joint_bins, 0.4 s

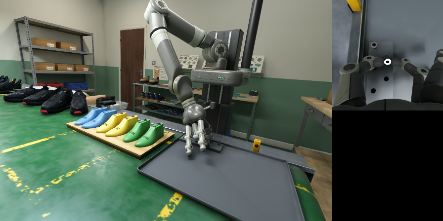R joints 40 63 38 131 2 5 -25, 407 157 27, -1 58 -82, 100 7 3, 14, tips 0 -20 158, 30 124 157, 0 17 161, -30 124 157. Torso joints 853. Base. Camera 1006 359 317, -78 -57 -26, -60 80 7

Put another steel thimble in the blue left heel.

129 127 128 129 128 129 128 0 128 136 123 128 122 133 128 112 118 128 120 135 128 128 128 128
